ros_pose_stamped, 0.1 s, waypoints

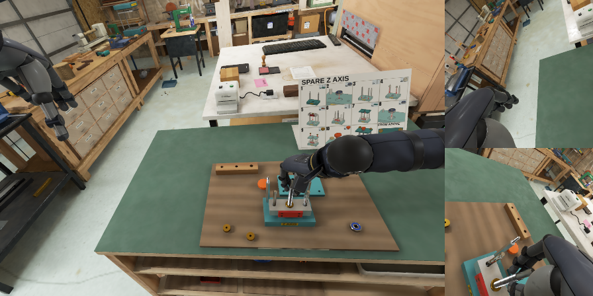R 456 -181 165, 0 -1 -100, 100 9 0, 9, tips 15 35 125, 24 58 125, 6 59 126, -10 42 56, -22 42 50. L 583 221 497, 0 0 -100, -100 0 0, 96, tips 15 12 123, 21 -106 124, 4 -106 125, -13 -107 122, -28 -104 102. Base. Camera 188 97 646, 72 -26 -64, -44 -89 -13
right_pose: {position: {x: 0.4557, y: -0.1814, z: 0.1649}, orientation: {x: 0.674, y: 0.739, z: -0.005, w: 0.004}}
right_gripper: {position: 0.0087}
right_thumb: {thumb_x: 0.0150, thumb_y: 0.0349, thumb_z: 0.1246}
right_index: {index_x: 0.0240, index_y: 0.0582, index_z: 0.1253}
right_middle: {middle_x: 0.0062, middle_y: 0.0589, middle_z: 0.1258}
right_ring: {ring_x: -0.0098, ring_y: 0.0424, ring_z: 0.0558}
right_little: {little_x: -0.0224, little_y: 0.0423, little_z: 0.0505}
left_pose: {position: {x: 0.5834, y: 0.2213, z: 0.4971}, orientation: {x: 0.707, y: -0.707, z: 0.000, w: 0.000}}
left_gripper: {position: 0.0960}
left_thumb: {thumb_x: 0.0151, thumb_y: 0.0120, thumb_z: 0.1231}
left_index: {index_x: 0.0211, index_y: -0.1057, index_z: 0.1242}
left_middle: {middle_x: 0.0040, middle_y: -0.1062, middle_z: 0.1253}
left_ring: {ring_x: -0.0125, ring_y: -0.1069, ring_z: 0.1215}
left_little: {little_x: -0.0281, little_y: -0.1044, little_z: 0.1022}
base: {forward: 0.0000, left: 0.0000, turn_left: 0.000}

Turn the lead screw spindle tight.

right_pose: {position: {x: 0.4557, y: -0.1814, z: 0.1649}, orientation: {x: 0.363, y: 0.932, z: -0.004, w: 0.002}}
right_gripper: {position: 0.0176}
right_thumb: {thumb_x: 0.0150, thumb_y: 0.0312, thumb_z: 0.1246}
right_index: {index_x: 0.0239, index_y: 0.0624, index_z: 0.1254}
right_middle: {middle_x: 0.0062, middle_y: 0.0634, middle_z: 0.1259}
right_ring: {ring_x: -0.0098, ring_y: 0.0407, ring_z: 0.0615}
right_little: {little_x: -0.0212, little_y: 0.0398, little_z: 0.0554}
left_pose: {position: {x: 0.5836, y: 0.2224, z: 0.4976}, orientation: {x: 0.707, y: -0.707, z: 0.000, w: 0.000}}
base: {forward: 0.0003, left: 0.0000, turn_left: 0.001}
